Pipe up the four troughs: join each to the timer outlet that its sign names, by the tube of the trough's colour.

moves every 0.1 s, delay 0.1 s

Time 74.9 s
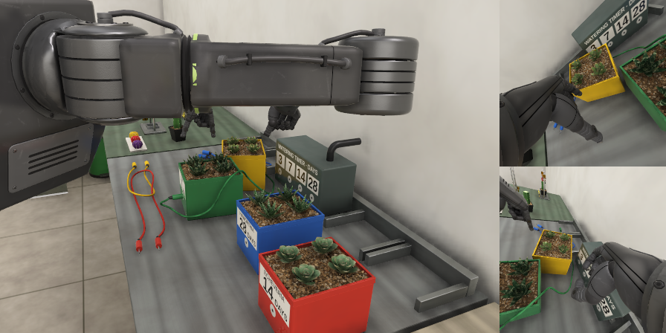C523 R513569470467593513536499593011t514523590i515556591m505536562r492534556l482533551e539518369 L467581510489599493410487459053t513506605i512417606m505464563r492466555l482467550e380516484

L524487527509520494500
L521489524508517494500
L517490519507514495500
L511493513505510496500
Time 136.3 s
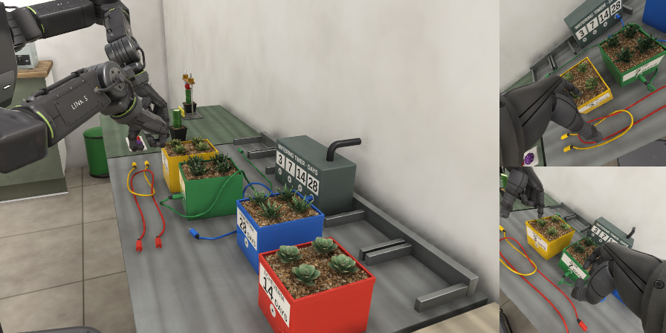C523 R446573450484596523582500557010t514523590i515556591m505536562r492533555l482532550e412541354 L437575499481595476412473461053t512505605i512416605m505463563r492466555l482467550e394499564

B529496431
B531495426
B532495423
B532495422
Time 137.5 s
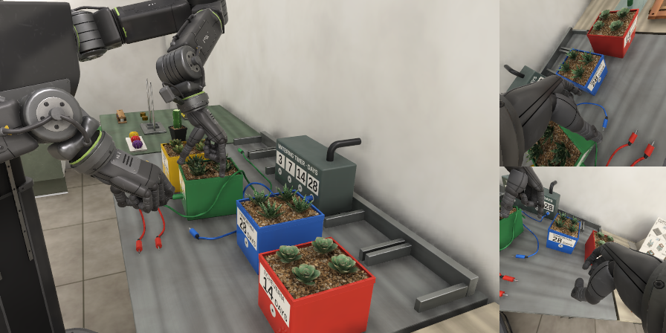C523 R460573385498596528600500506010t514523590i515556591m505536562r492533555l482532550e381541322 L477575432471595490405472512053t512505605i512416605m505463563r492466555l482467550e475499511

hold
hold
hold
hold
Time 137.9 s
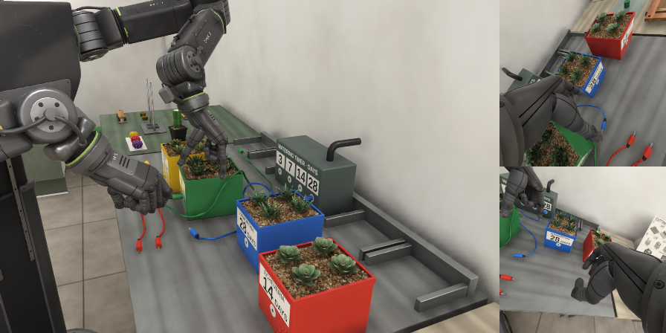C523 R460573384499596528600500505010t514523590i515556591m505536562r492533555l482532550e381541321 L477575431471595490405473512053t512505605i512416605m505463563r492466555l482467550e476499510

hold
hold
R499499501
hold
hold
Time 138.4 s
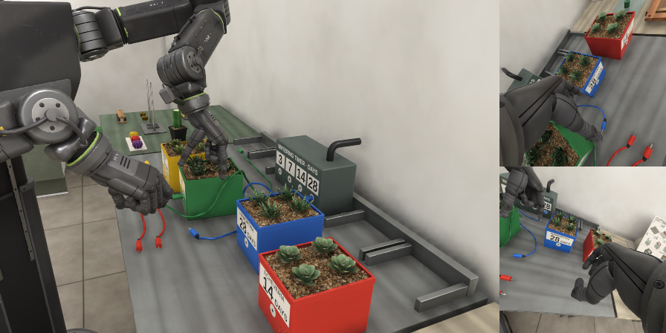C523 R460573384499596528600500505010t514523590i515556591m505536562r492533555l482532550e381541321 L478575431471595490405473512053t512505605i512416605m505463563r492466555l482467550e476499510

R500501502 L501499500500501500500i500501500
R503506510501497500500 L508496500500505499500t500497499i500505497
R507514520503493500500 L518492500500510498500t500496498
R513522532504489500500 L530488499500516497500t500496497
R516528541505487500500 L538486499500520497500t500495500i500504500
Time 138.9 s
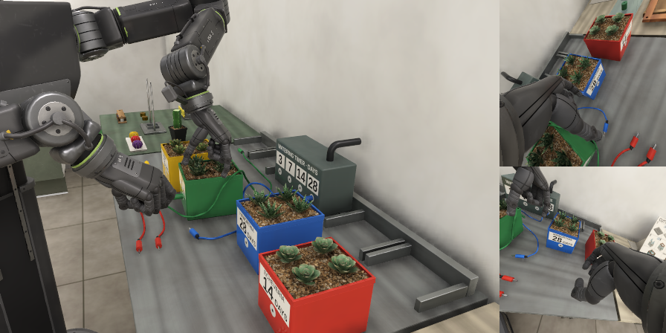C523 R461575387497596529600500508010t514523590i515556591m505536562r492533555l482532550e383542322 L480574431472595491405473517047t512502604i512421603m505463563r492466555l482467550e475499510

R518531546506486501500 L542487499499522496500t501486502i501514500m500500498r500500499l500500499
R518533548506485501500 L543490499499523496500t500500498i500499499m500501500r500501500l500500501e499501504
R519533548506485501500 L543493499499523495500t498503497m500501500e501503499
R519533548506485501500 L544496499499523495500t499507497m500500501r500500501e502504497
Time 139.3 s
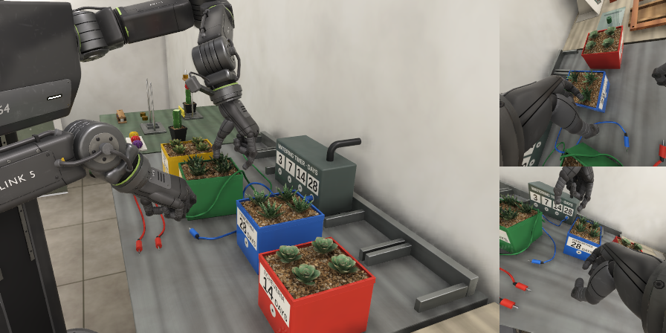C523 R467585402491593534597501525010t514523590i515556591m505536562r492533555l482532550e393550330 L494570431474596498412477541034t513493604i513430603m505463562r492466555l482467549e474499513

R518534547506485501500 L543498498498523495500
R517534545506486502500 L543500498498523496500i500499500
R514533539505488501500 L543503498498524496500
R510530530503491501500 L543508499498524496500
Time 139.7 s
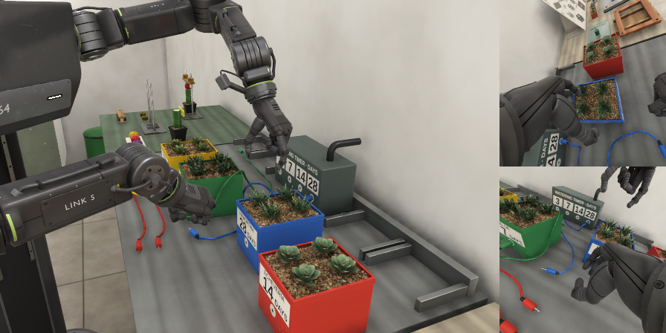C523 R473597419482591538590500543010t514523590i515556591m505536562r492533555l482532550e404557342 L510569431478598503426481564045t512500601i512421602m505463563r492466556l482467551e475501512

R504525519 L543516499498524496500
R500518510501498500500 L541524498497523496500
R498510504 L537528498497520496500
R498505501 L531528498498517497500
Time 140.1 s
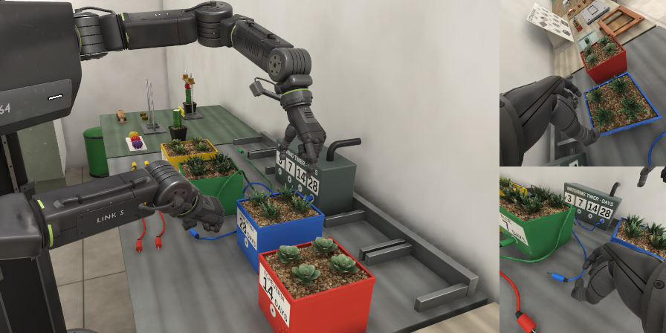C523 R476607427477589539587500550010t514523590i515556591m505536562r492533555l482532550e409561350 L526574431483598506446486583045t512500601i512421602m505463563r492466556l482467551e478510506

L522523499499513497500
L514516499499509498500
L506509500
L502503500500502499500
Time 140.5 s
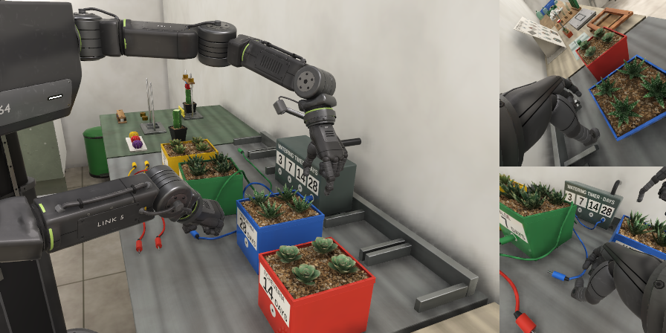C523 R476608428477589539587500550010t514523590i515556591m505536562r492533555l482532550e408562351 L536582430487599507461489592045t512500601i512421602m505463563r492466556l482467551e480520497

L499501500
hold
hold
hold
hold
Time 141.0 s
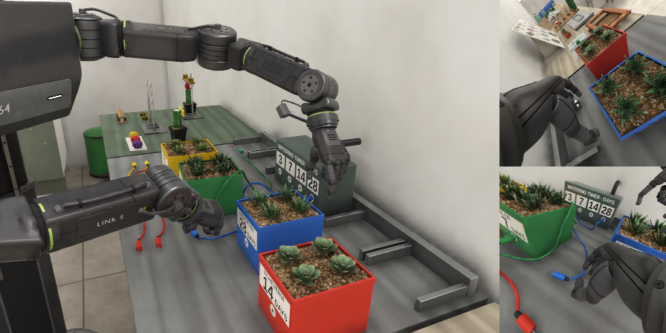C523 R476608428477589539587500550010t514523590i515556591m505536562r492533555l482532550e408562351 L537584430488599507463489592045t512500601i512421602m505463563r492466556l482467551e480522496

R498499499 L497498499
hold
hold
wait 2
R497506505500498500500
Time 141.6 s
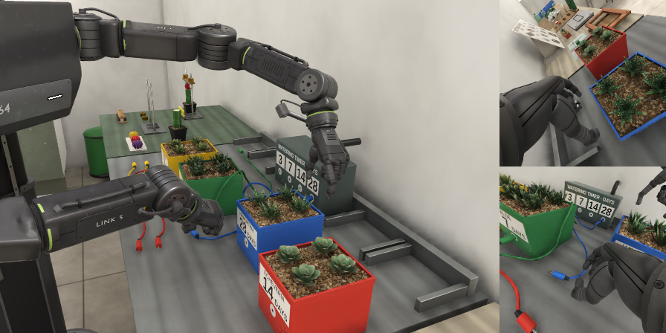C523 R476608427477589539587500550010t514523590i515556591m505536562r492533555l482532550e408562351 L537583430488599507463489592045t512500601i512421602m505463563r492466556l482467551e480521496

R494513510500497500500
R493520513500496500500
R493521512
R494520508500498500500
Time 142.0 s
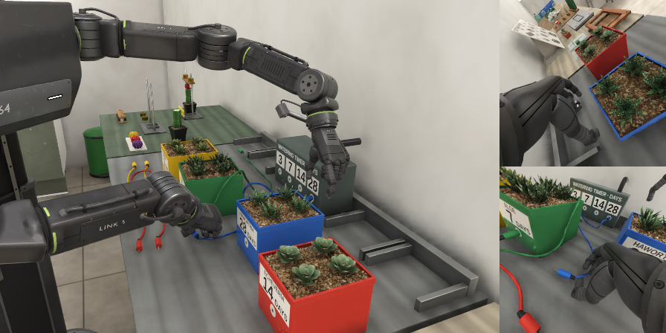C523 R474613431476589539585500553010t514523590i515556591m505536562r492533555l482532550e408564353 L537583430488599507463489592045t512500601i512421602m505463563r492466556l482467551e480521496

R495517506e501504507
R497512503
R498507502
R499503500
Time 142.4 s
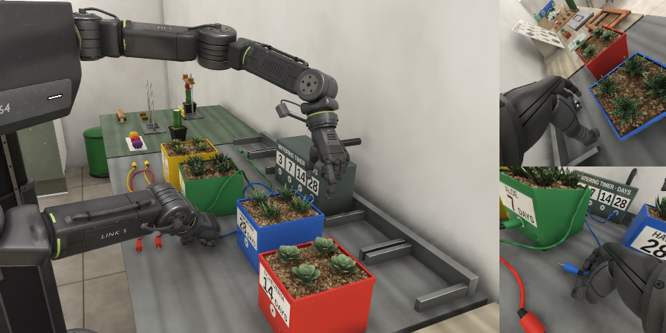C523 R473619433475589538584500554010t514523590i515556591m505536562r492533555l482532550e408566356 L537583430488599507463489592045t512500601i512421602m505463563r492466556l482467551e480521496

hold
hold
Rt500502500i500498500
Rt500504500i500496500
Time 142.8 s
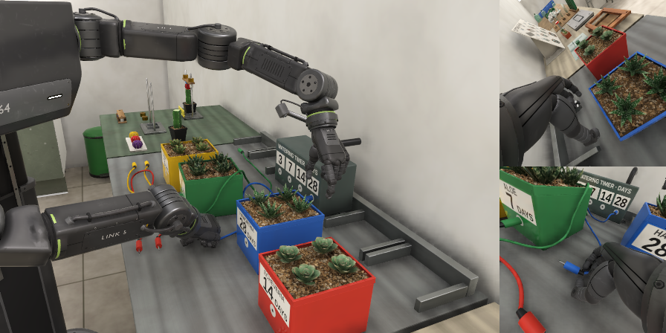C523 R473619433475589538584500554010t515523590i515556591m505536562r492533555l482532550e408566356 L537583430488599507463489592045t512500601i512421602m505463563r492466556l482467551e480521496

R498499500
Ri501496500
Rt500502500i501496500
R499499500i501496500
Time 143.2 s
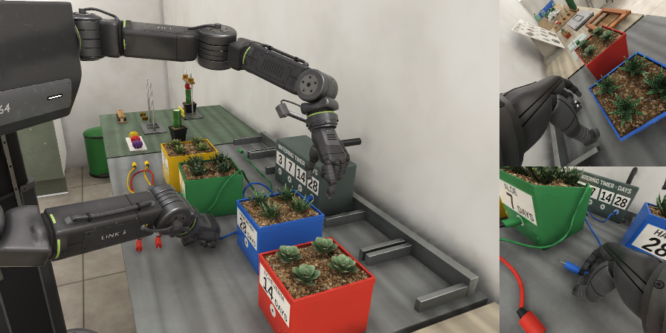C523 R473619433475589538584500554004t515527590i515552591m505536562r492533555l482532550e408566356 L537583430488599507463489592045t512500601i512421602m505463563r492466556l482467551e480521496

Rt500502500i500496500
Ri500495500
Rt500503500
Rt500504500i501495500
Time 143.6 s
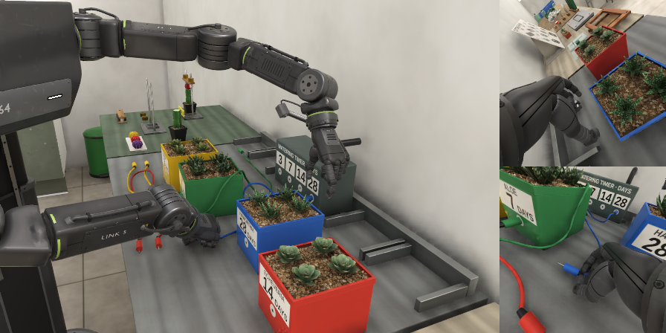C523 R473619433475589538584500554000t515529590i515547592m505536562r492533555l482532550e408566356 L537583430488599507463489592045t512500601i512421602m505463563r492466556l482467551e480521496

Rt500499500i501495500
Ri500497500
Rt500505498i500495497
Rt500510496i501493495m500500498r500500498l501501498
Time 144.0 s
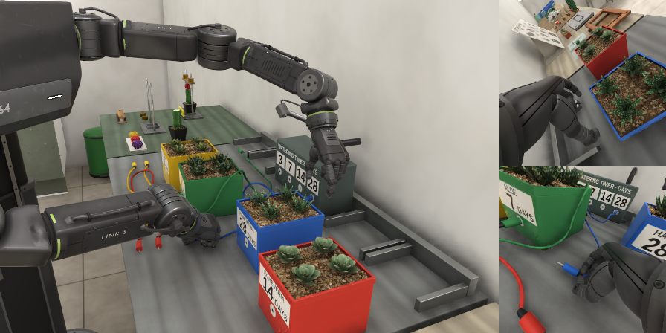C523 R473619433475589538584500554000t515528591i516545593m505536562r492533555l482532550e408566356 L537583430488599507463489592045t512500601i512421602m505463563r492466556l482467551e480521496

Rt501513494i502490493m500500497
Rr500500497
Rm500500497l501500498
Rt500510495i501492495m500500497r500500498
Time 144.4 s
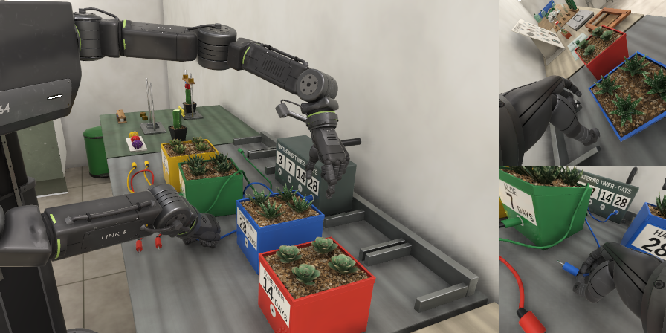C523 R473619433475589538584500554000t515530591i516544592m505536559r492533553l482533548e408566356 L537583430488599507463489592045t512500601i512421602m505463563r492466556l482467551e480521496

Rt500507497i500494497r500500498l500500498
Rt500506497i500495497m500500497r500500498l500500498
Rr500500498
Rm500500498r500500498l500500498
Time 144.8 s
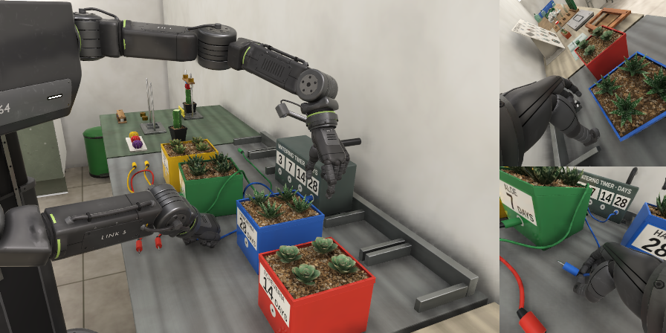C523 R473619433475589538584500554000t515530591i516545592m505536556r492533551l482533546e408566356 L537583430488599507463489592045t512500601i512421602m505463563r492466556l482467551e480521496

R499499500t500507496i501494496m500501499r500501498 L498500500
R499494500t501512494i502490493r500501499l500501499 L498502500
R499487500t502515492i503487491m500501499r500501499 L498504500
R499478498499504500500r500501499l500501499 L499507500
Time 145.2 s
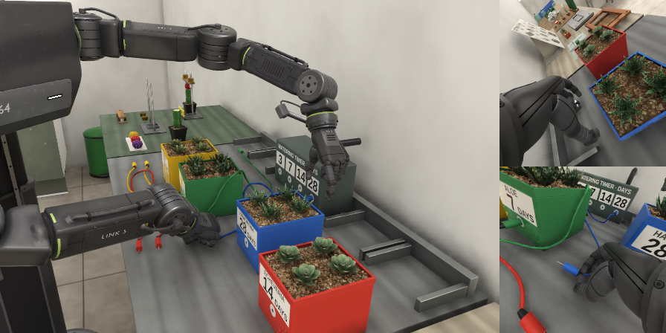C523 R473618433475589538584500554000t515530591i516545592m505537554r492534549l482534544e408566356 L537584430488599507463489592045t512500601i512421602m505463563r492466556l482467551e480522496

R499473496497508501500 L498509500
R498474493496513503500m500500499l500501499 L498507500
R498478491495517504500t502517490i504484489r500501499
R498483490495520505500t502520487i504482486 L499501500499500500500
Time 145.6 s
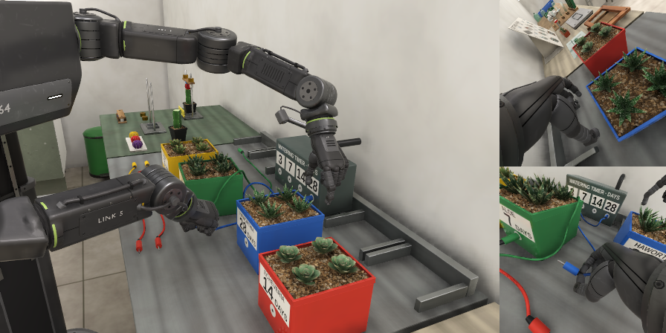C523 R473610431477590538589504545000t515531591i516545592m505537553r492535548l482535543e408563352 L537587430488599507463489592045t512500601i512421602m505463563r492466556l482467551e480523496

R498486490495521505500t503522484i505480483
R498487490495522505500t504524482i506478481
R499488489495522506500r499501499
R499488489496522506500t502520487i504482486m500501499l500500499
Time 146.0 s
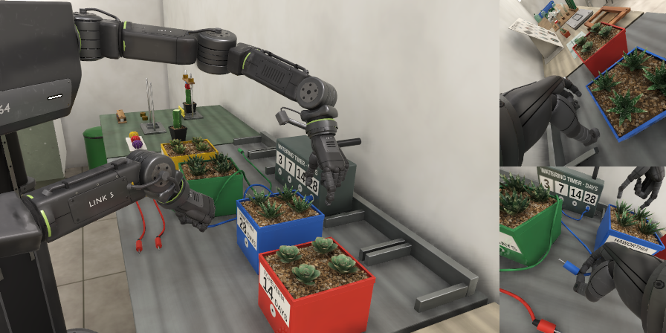C523 R473605428482591537597511520000t515531591i516544592m505537553r492536547l482535543e407563351 L537587430488599506463490592045t512500601i512421602m505463563r492466556l482467551e480524496

R499489490496521506500t501516491i503485490
R498489490497521507500t501514492i503486491e505497502
R499489490497521507500t502517489i504484488e509492499
R499489489498521507500t502515491i503486490e512486497 Le501497497
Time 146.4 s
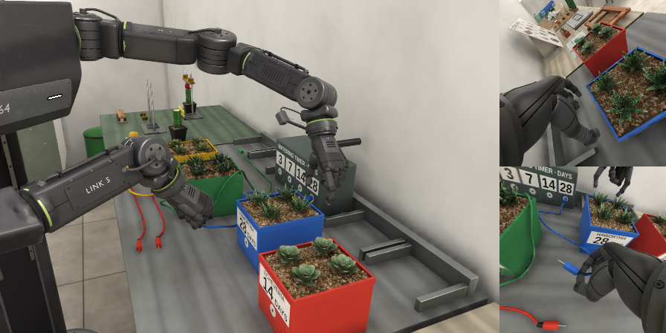C523 R473601424484591538598520493000t515531591i516545592m505538552r491536546l481535542e407564351 L537587430488599506463490592045t512500601i512421602m505463563r492466556l482467551e480524496

R499490489498521507500e513483497 L498499500
R500492489498521508500e513482497
R501494489499521508500l500500501e513482498
R502497489500521508500e513483499
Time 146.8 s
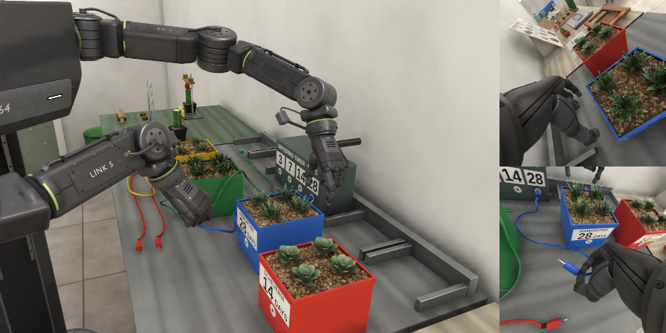C523 R473598420486591539591528468000t515531591i516545592m505538552r491536546l481535542e411559350 L537587430488599506463490592045t512500601i512421602m505463563r492466556l482467551e480523496

R503499488500521508500e512483498
R504503488500521508500e512482499
R505505488501521507500e512482499
R505507488502521507500e510484500
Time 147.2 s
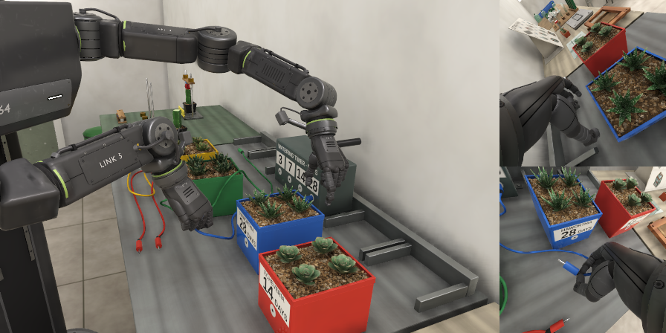C523 R475599416488589543576536446000t515531591i516545592m505538552r491536546l481535543e415553349 L537587430488599506463490592045t512500601i512421602m505463563r492466556l482467551e480523496

R505507488502521507500e508487500
R505507487503521507500e507490501
R505508488503521507500e506493502
R505509488504521507500e505493502
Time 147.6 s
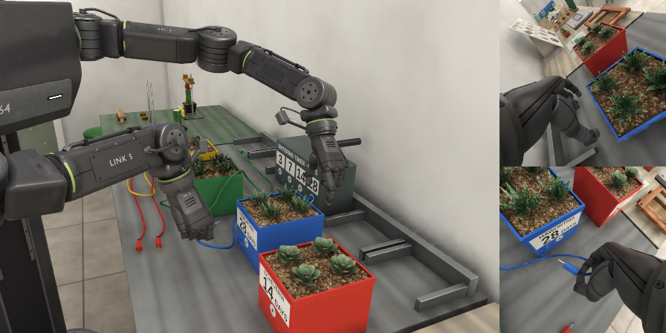C523 R477601412492587548557544430000t515531591i516545592m505538552r491536546l481535543e418548349 L537587430488599506463490592045t512500601i512421602m505463563r492466556l482467551e480523496

R506510488504520506500e505493502
R506513490504518505500e506493503
R506517492504515504500e506494504
R506518496503510503500e506496506
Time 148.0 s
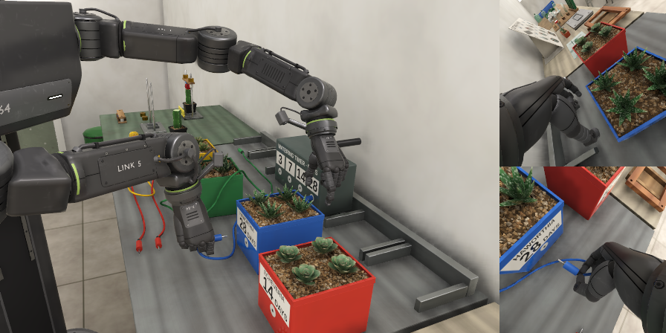C523 R480606409498584554535551422000t515531591i516545592m505538552r491536546l481535543e419545350 L537587430488599506463490592045t512500601i512421602m505463563r492466556l482467551e480523496

R505515498501505501500t502516490i504485489m500500501l501500500e506497506
R503510500t502519487i504482486e505497505
Rt501515491i503486490e505495503
hold
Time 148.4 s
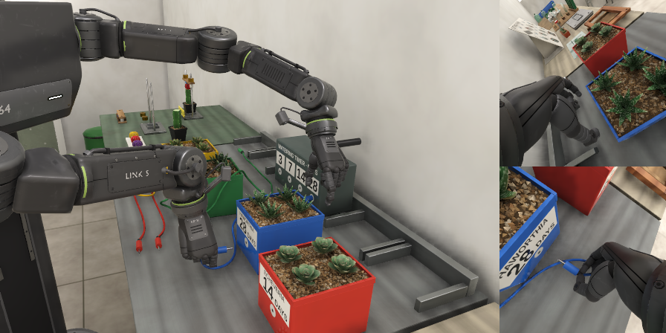C523 R482611408500583555529553420000t515531591i516545592m505538553r491536547l481535543e421544351 L537587430488599506463490592045t512500601i512421602m505463563r492466556l482467551e480523496

Rt502515491e504493501
hold
hold
hold
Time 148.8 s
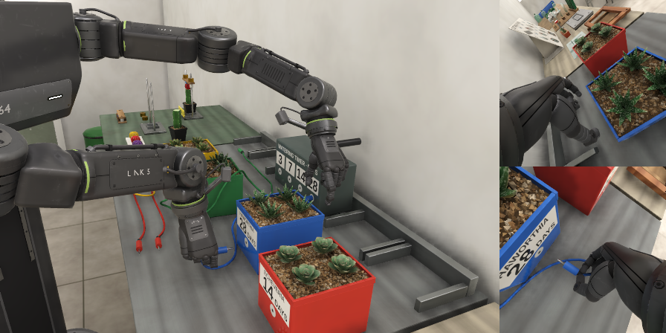C523 R482611408500583555529553420000t515531591i516545592m505538553r491536547l482535543e423542352 L537587430488599506463490592045t512500601i512421602m505463563r492466556l482467551e480523496

R505499503501499499500 L497506501
R510498506501497499500 L497513501
R512498507501496498500 L497521501501500500500
R511498506 L497524500
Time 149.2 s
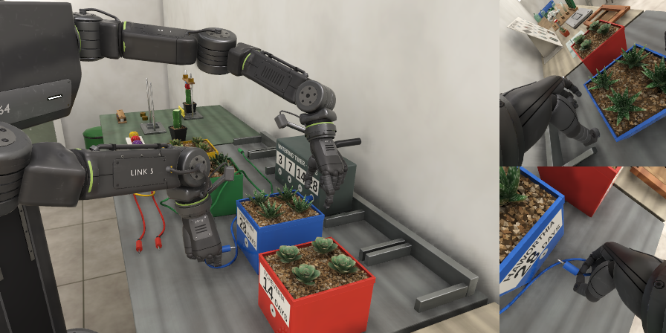C523 R484611409499583556531553421000t515531591i516545592m505538553r491536547l482535543e423542353 L536590430488599506463490592045t512500601i512421602m505463563r492466556l482467551e480524496

R508499504501498499500 L496522499
R506499503 L493518498
R505499502 L492510497500500499500
R504499502 L492504498
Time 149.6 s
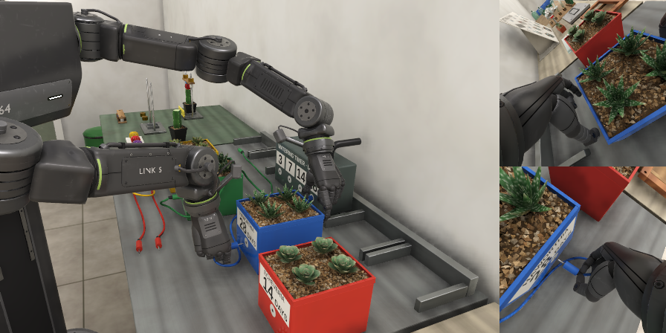C523 R488610411499582557534554423000t515531591i516545592m505538553r491536547l482535543e425542355 L535598430487599507463489592045t512500601i512421602m505463563r492466556l482467551e479528494

R504499502 L495500499
R503499502500501499500
R504499503500504498500
R504499503501506496500
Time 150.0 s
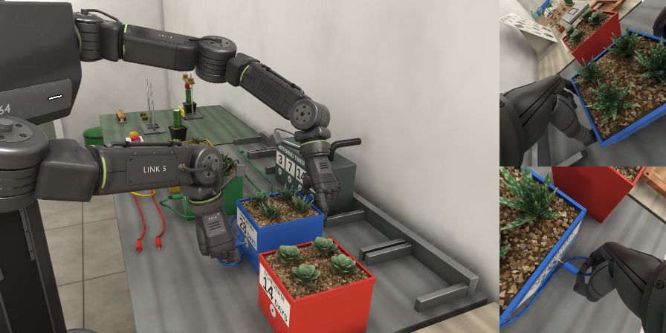C523 R489610412499582557534553422000t515531591i516545592m505538553r491536547l482535543e426542357 L534599430488599507463489592045t512500601i512421602m505463563r492466556l482467551e479529495

R504499502501505497500t502516490i503485489
R503500502501503498500t503519487i504482486
Rt504522485i505480484
R502499502t505524482i506478481 Lt501500500
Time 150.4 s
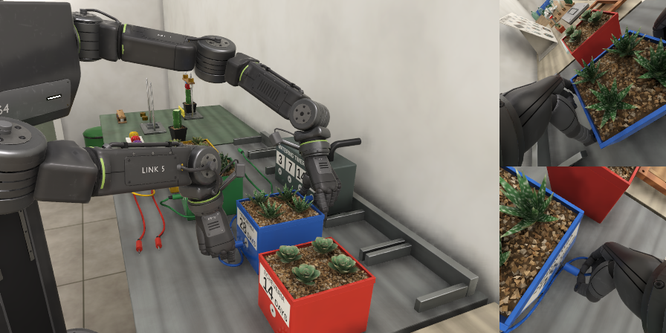C523 R490610412505582557531553421000t514531591i516545592m505538553r491536547l482535543e426543357 L534598429488599507463489592045t512500601i512421602m505463563r492466556l482467551e479529495

Rt505526480i506477478
Rt506527477i507475475 Lt500500499
Li501500501
R500499500t506527477 Lt501500500
Li502501501
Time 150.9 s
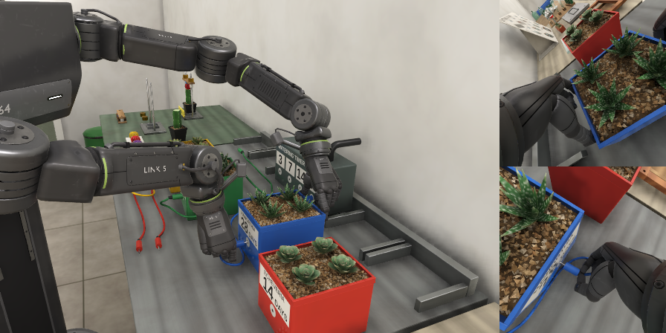C523 R491610413505582557531553421000t514532591i516545592m505538553r491536547l482535543e426543358 L534598430488599506463489592045t511500601i512421602m505463563r492466556l482467551e479529495

R500499500
R502498501499502501500 L496500499t501500500i502502500
R505498503499504502500 L494500499
R507497505499505502500 L493501498t502500500
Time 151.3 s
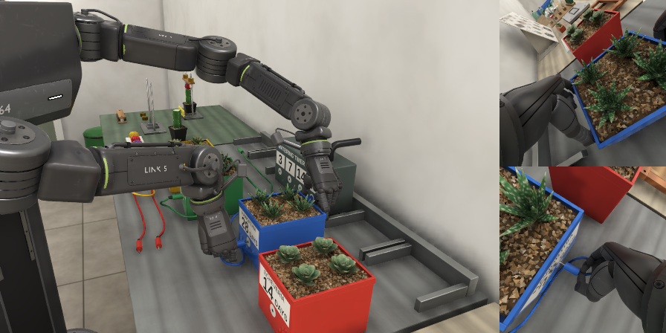C523 R491611413505582557530553421000t514532591i516545592m505538553r491536547l482535543e426543358 L535598430488599506462490592045t511500601i512420602m505463563r492466556l482467551e479529495

R509497506499504502500 L492501498i503502501
R507497505499504502500 L492501497t505501500i504503501
R507497505500504501500 L490502497t507501500i505503501
R506496505500503501500 L489502496t509501500
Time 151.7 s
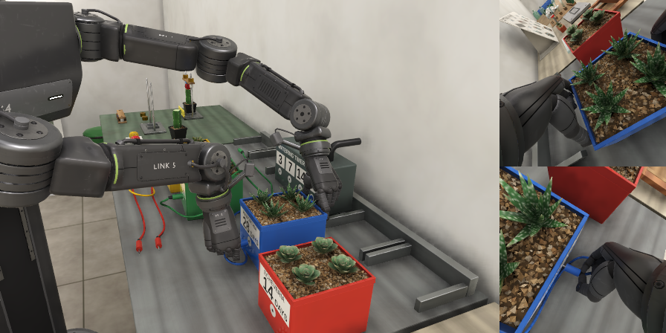C523 R493611414505583555524553419000t512533591i516545592m505538553r491536547l482535543e428543362 L535598430488599506461490592045t507499601i510420601m505463563r492466556l482467551e479528495

R507496505500503500500e507496513 L488503496i506503501
R507495506500502500500e508493513 L488503496t511502500i507504501
R508496506500501500500e508492513 L488504496t512502500
Lt514502501i508505502
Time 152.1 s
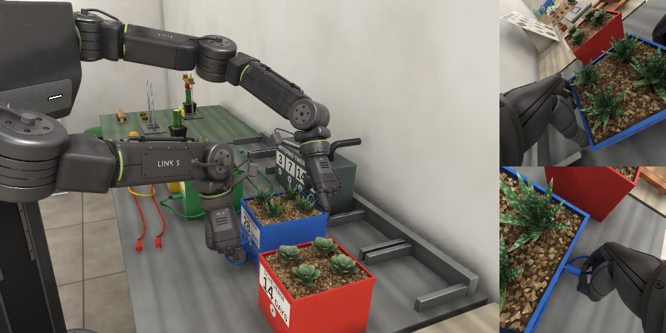C523 R494611414506584554520553417000t511534590i515547592m505538553r491536547l482535543e429542364 L534598429488599506460490591044t505499600i510420601m505463563r492466556l482467551e479528495

L488504496t515502501
R504497501501498495500 L490503497t516502501
R501498498503495492500 L492502497i509506502
R497499495504494487500 L494501498t517503500
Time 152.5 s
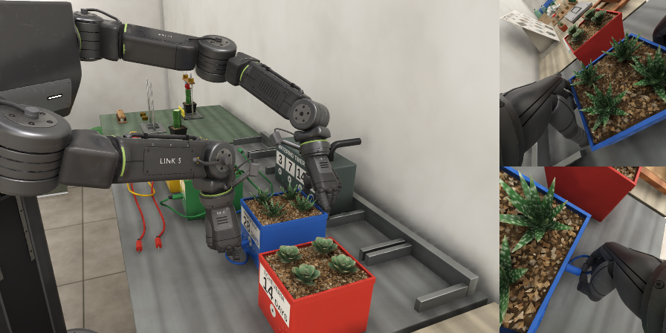C523 R494611415506584554520553417000t511535590i515547592m505538553r491536547l482535543e430541364 L534598429487599506460490591045t505499601i510420601m505463563r492466556l482467551e479528495

R492499494505494486500 L495501498i510506502
R492499495504495489500 Lt515502499
R494498496 Li507505501
R496498498 Lt509500500
